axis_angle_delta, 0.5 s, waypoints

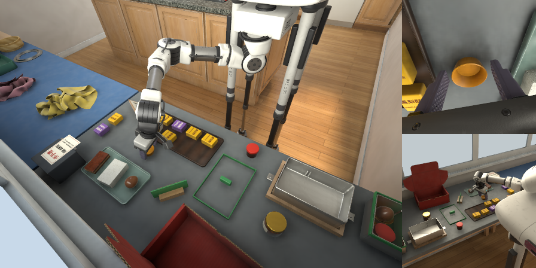R 792 -150 875, 6 -29 -95, 98 20 0, 62. Base. Camera 1029 302 1470, -51 -41 -75, -56 82 -7

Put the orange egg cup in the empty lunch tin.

position: 0.0 0.0 0.0; gripper: 5.6
